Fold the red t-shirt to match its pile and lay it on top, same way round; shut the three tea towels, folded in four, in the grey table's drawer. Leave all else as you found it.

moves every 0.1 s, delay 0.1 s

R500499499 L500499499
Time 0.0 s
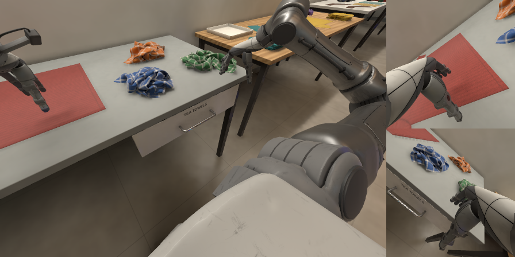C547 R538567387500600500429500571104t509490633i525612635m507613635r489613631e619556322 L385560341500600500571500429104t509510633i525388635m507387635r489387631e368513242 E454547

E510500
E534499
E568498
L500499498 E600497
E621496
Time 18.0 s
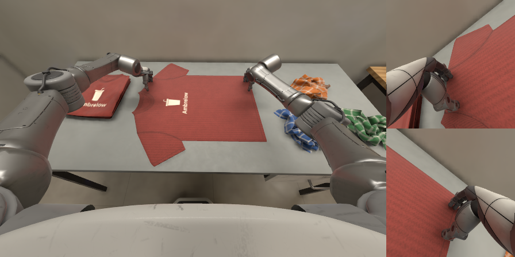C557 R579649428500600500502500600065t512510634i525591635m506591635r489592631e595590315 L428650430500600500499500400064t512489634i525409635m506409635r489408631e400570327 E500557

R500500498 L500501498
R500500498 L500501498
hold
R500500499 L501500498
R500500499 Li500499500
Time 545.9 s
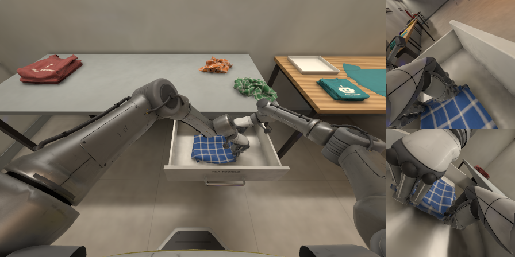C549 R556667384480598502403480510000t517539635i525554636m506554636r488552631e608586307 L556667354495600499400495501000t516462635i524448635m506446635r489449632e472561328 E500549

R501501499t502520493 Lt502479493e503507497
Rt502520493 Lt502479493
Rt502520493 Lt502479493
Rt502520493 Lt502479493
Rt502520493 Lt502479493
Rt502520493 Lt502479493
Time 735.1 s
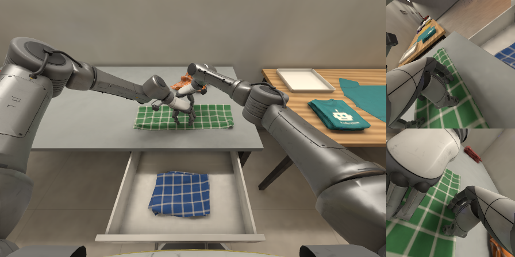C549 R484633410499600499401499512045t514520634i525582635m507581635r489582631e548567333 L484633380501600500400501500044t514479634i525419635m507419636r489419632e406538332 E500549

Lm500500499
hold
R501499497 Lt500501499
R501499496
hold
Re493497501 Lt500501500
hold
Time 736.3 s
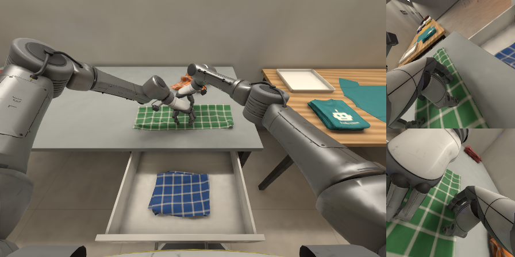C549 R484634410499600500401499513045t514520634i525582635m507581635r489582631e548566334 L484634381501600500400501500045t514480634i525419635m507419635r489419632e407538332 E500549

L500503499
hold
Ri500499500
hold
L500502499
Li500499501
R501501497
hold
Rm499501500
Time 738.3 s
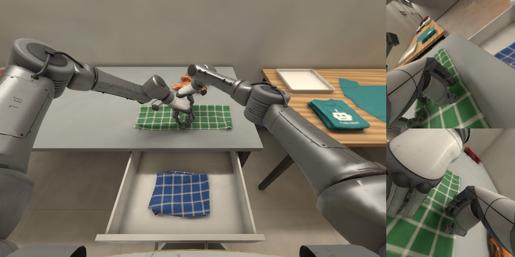C549 R484633410499600500401499512030t514526634i525571635m507571635r489572631e550566334 L484633381501600500400501501024t515471634i525432635m507430635r489430632e407538332 E500549

Ri500495500m500495500r500496500 L500502498t501495500i500505500m500505500r500506500
Rt501505500i500495500m500495500r500496500 Lt501495500i500506500m500505500r500506500
Rt501505500i500495500m500495500r500496500 Lt501495500i500506500m500505500r500506500
Rt501505500i500494500m500495500r500496500 Lt501494500i500506500m500505500r500506500
R501501498t501505500i500494500m500495500r500496500 Lt501494500i500507500m500506500r500506500
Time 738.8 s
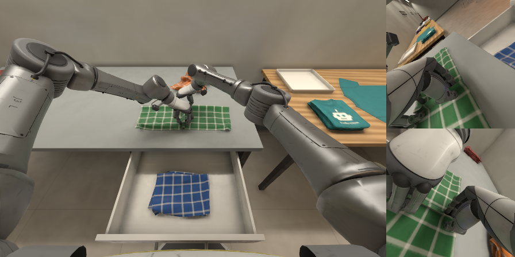C549 R484633410499600501401499512016t515531634i525564636m507563635r489566631e550566334 L484633381501600500400501501009t516465635i525440636m507438636r489440632e407538332 E500549

R501502498t501505500i500494500m500495500r500495500 L500503499t501494500i500507499m500506500r500506500
Rt501505500i500494500m500495500r500495500 Lt501493499i499507498m500506499r500506500
Rt501506500i500493499m500495500r500495500 Lt501494499m500506499r500505499
R501502498t501507500i500492499m500494500r500495500 Lt501497499m500507499
Rt501503499m500494499r500495500 Lt501495499m500502499
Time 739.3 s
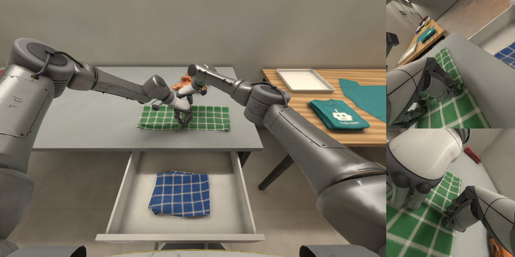C549 R484633410498600501401498512005t516535635i526555636m507556636r489558631e550566334 L484633381501600500400501501001t516463635i525447635m507444636r489448631e407538332 E500549

R501502498t501505499i499497499m500496500r500495500 Lt502487497i499506498m499503498
Rt502513497i498495498m499497499r500495500 Lt502480494i498509497m499505497
Rt502520495i498493497m499497498 Lt503477492i497511495
Rt503524492i497491496m499495497 Lt503478492m500507496
Rt503523492 Lt502478492
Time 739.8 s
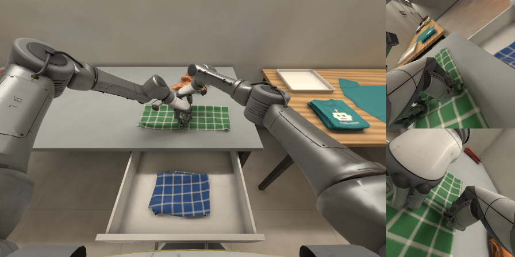C549 R484633410498600500401498512000t516537635i524552635m506554635r489551631e550566334 L484633381501600500400501501000t517461635i526446635m507443636r489448631e407538332 E500549

Rt503523492m500494497 Lt502479493
Rt503523492i498491496 L501502498t502479493i496512495m499507497
R502501498t503523492 L501501498t502479493
R502497498t503523492 L501497498t502479493
R502492498t503523492 L501492498t502479492
R502484498t503523492 L501485498t502479492
R501478497500500500500t503523492 L500479499t502479493
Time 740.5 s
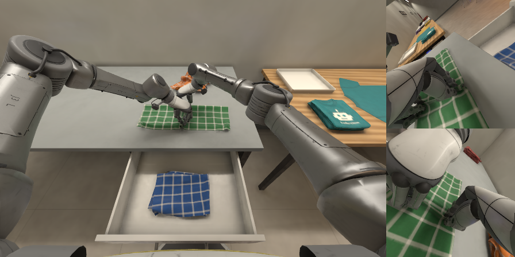C549 R484630410499600500401498513000t516537635i524551635m507554635r489551631e552565333 L484630380501600500400501501000t517461635i526447635m506443636r489448631e407535331 E500549

R501476497t503523492 L500476499t502479493
R501477498t503523492 L500478498500500499500t502479493
R501482498t503523492 L501483499t502479493
R501487498t503523492 L500488499t502480493
Rt503523492 Lt502480492
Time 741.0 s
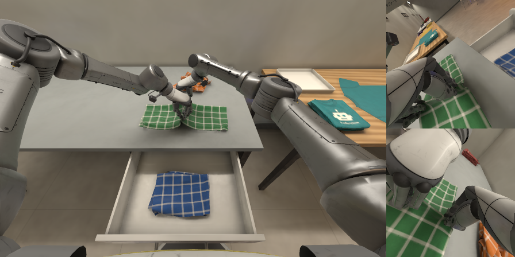C549 R484621410499600500401499513000t516537635i524551635m507554635r489551631e555560335 L484621380502600500400502501000t517460635i526446636m506443636r489448631e405529330 E500549

R501497498t503523492 Lt502480492
Rt503523492 Lt502480493
Rt503523492 L501499499t502479493
Rt503523492 Lt502479493
Rt503523492 Lt502479493
Rt503523492 Lt502479492
Rt503523492 L501499499t502479492
Rt503523492 Lt502479492
Rt503523492 Lt502480493
Rt503523492 Lt502480493
Rt503523492 Lt502480493
R501495498t503523492 L501495498t502479493
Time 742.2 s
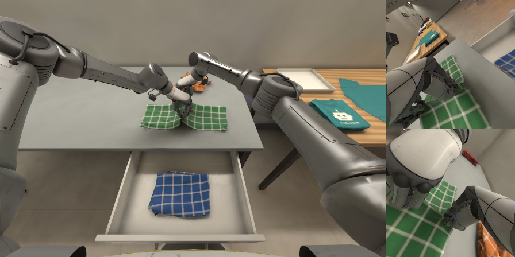C549 R484620410499600500401499513000t516537635i524551635m507554635r489551631e555560335 L484620380502600500400502501000t517460635i526447635m506443636r489448631e405528330 E500549

R501488498t503523492 L501488498t502479493
R501479498500500501500t503523492 L500480499500500499500t502479492
R501472498500500502500t503523492e501486501 L500472498500500498500t502480492
R501468498500500503500t503523492e502484502 L500467498500500497500t502479492
R502466498500500503500t503523492 L500467498t502479493
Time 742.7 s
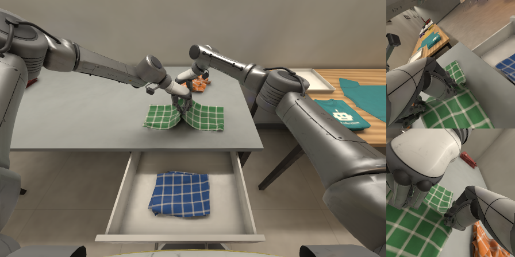C549 R484609410496600500401496513000t516537635i524551635m507554635r489551631e558554335 L484609380505600500400505501000t517460635i526447635m506443636r489448631e403522328 E500549

R501467498500500502500t503523492 L500468499500500498500t502479493
R502466499500500502500t503523492 L500467499500500498500t502479493
R501466498500500503500t503523492 L500467499499500498500t502479492
R501467498t503523492 L500467498499500498500t502479492
R502467499501500502500t503523492 L501467498500500497500t502479492
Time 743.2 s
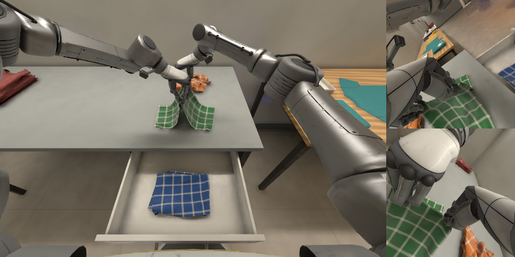C549 R485594410492600500401492513000t516537635i524551635m507554636r489551631e561548336 L484594380508600500400508501000t517460635i526447636m506443636r489448631e401515325 E500549

R502467499501500503500t503523492e498483501 L501467498500500497500t502479492
R502467498500500503500t503523492 L500467498t502479492
R501466499500500502500t503523492 L500467498500500498500t502479493
R501467499500500502500t503522492 L501468498500500498500t502479493
R501467499500500502500t503523492 L500467499500500498500t502479492
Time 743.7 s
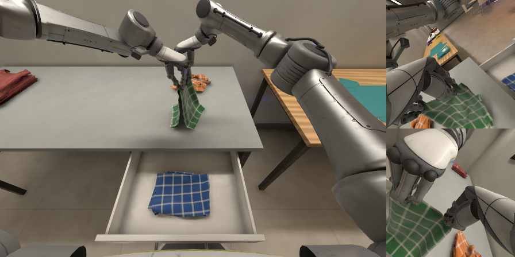C549 R485575410488599501402488513000t516537635i524551635m507554636r489551631e562538336 L484575380513599500401513501000t517460635i526447636m506443636r489448631e398506320 E500549

R502472498501500502500t503522492 L500471499500500498500t502479492
R501477498501500502500t503522492 L501478498500500498500t502479492
R501486499t503522492 L501487498t502479492
R501494499t503522492 L500494498t502479492
Rt503522492 L500498499499500500500t502479492
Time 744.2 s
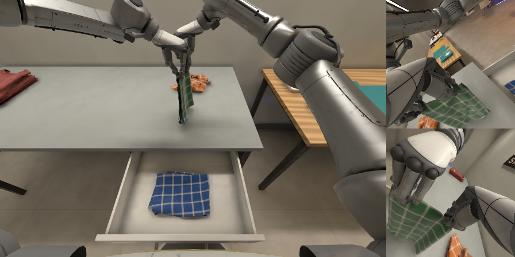C549 R485565410485599502402485512000t516537635i524551635m507554636r489551631e561534335 L484565380515599500401515501000t517460635i526447636m506443636r489448631e398502318 E500549

Rt503522492 Lt502479492
Rt503522492 Lt502479493
Rt503522492 Lt502479493
Rt503523492 Lt502479492
Rt503523493 Lt502479492
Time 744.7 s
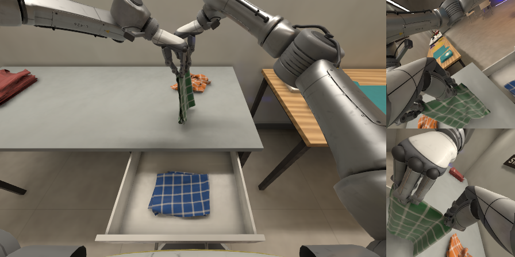C549 R485565410485599502402485512000t516537635i524551635m507554636r489551631e562534335 L484565380515599499401515501000t517460635i526447636m506443636r489448631e398502318 E500549

Rt503522493 Lt502479492
Rt503522492 Lt502479492
Rt503522492 Lt502479492
Rt503522492 Lt502479492
Rt503522492 Lt502479493
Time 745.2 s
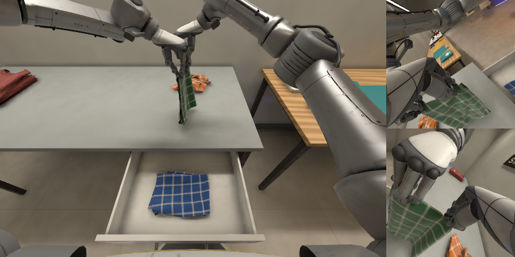C549 R485565410485599502402485512000t516537635i524551635m507554636r489551631e562534335 L484565380515599499401515501000t517460635i526447636m506443636r489448631e398502318 E500549

Rt503522492 Lt502479493
Rt503522492 Lt502479492
Rt503522492 Lt502479492
Rt503522492 Lt502479492
Rt503522492 Lt502479492
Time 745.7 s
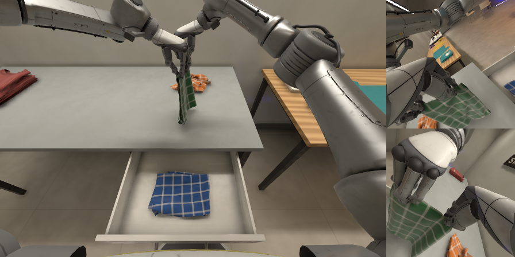C549 R485565410485599502402485512000t516537635i524551635m507554636r489551631e562534335 L484565380515599499401515501000t517460635i526447636m506443636r489448631e398502318 E500549

Rt503522492 Lt502479492
Rt503522492 Lt502479492
Rt503522493 Lt502479493
Rt503522493 Lt502479493
Rt503522492 Lt502479492
Rt503522492 Lt502479492 B498500500
Rt503522492 Lt502479492 B491502500
Rt503522492 Lt502479492 B479505500
Rt503522492 Lt502479492 B466508500
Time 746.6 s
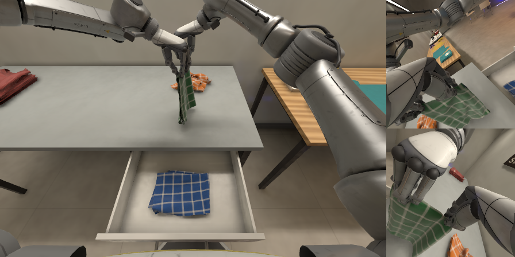C549 R485566410485599501402485513000t516537635i524551635m507554636r489551631e561534335 L484566379515599499401515500000t517460635i526447636m506443636r489448631e398502318 E500549

Rt503522492 Lt502479492 B456511501
Rt503522492 Lt502479493 B447513501
Rt503522492 Lt502479493 B441514501
Rt503522493 Lt502479492 B438515501
Rt503522493 Lt502479492 B438515501
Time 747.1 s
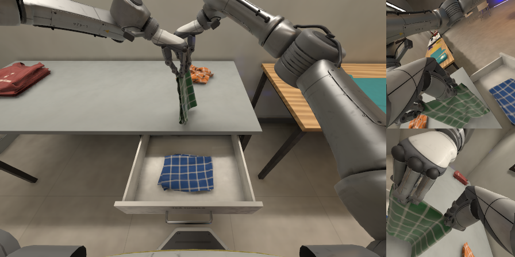C549 R485565410485599502402485512000t516537635i524551635m507554636r489551631e562534335 L484565380515599500401515501000t517460635i526447636m506443636r489448631e398502318 E500549

Rt503522492 Lt502479492 B439515501
Rt503522492 Lt502479492 B444513501
Rt503522492 Lt502479492 B452512500
Rt503522492 Lt502479492 B462509500
Rt503522492 Lt502479493 B473506500
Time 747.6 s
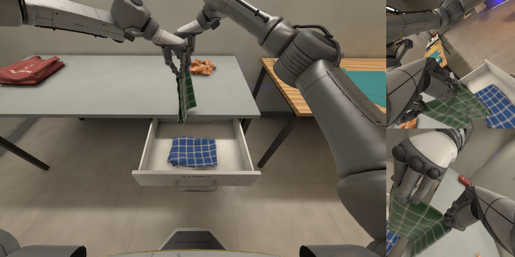C549 R485565411486599502402485512000t516537635i524551635m507554636r489551631e562534339 L484565380515599500401515501000t517460635i526447636m506443636r489448631e399503322 E500549

Rt503522492 Lt502479493 B486503501
Rt503522492 Lt502479492
Rt503522493 Lt502479492
Rt503522493 Lt502479492
Rt503522492 Lt502479492
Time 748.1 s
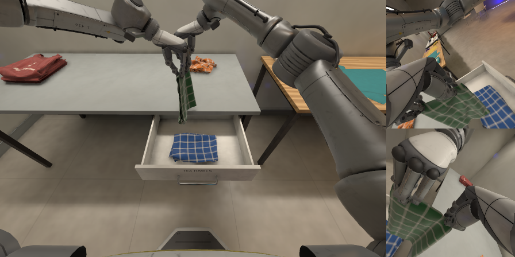C549 R485566410485599501402485513000t516537635i524551635m507554636r489551631e561534335 L484566380515599499401515500000t517460635i526447636m506443636r489448631e398503318 E500549

Rt503522492 Lt502479492
Rt503522492 Lt502479492
Rt503522492 Lt502479493
Rt503522492 Lt502479493
Rt503522492 Lt502479492
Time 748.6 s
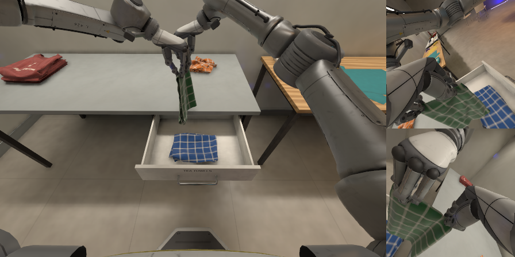C549 R485565410486599502402485512000t516537635i524551635m507554636r489551631e562534335 L484565380515599499401515500000t517460635i526447636m506443636r489448631e398502318 E500549

Rt503522492 Lt502479492
R501499497t503522492 Lt502479492
R502499497t503522493 L501499498t502479492
R508499494t503522493 L508499494t502479492
R516499488t503522492 L516499488t502479492
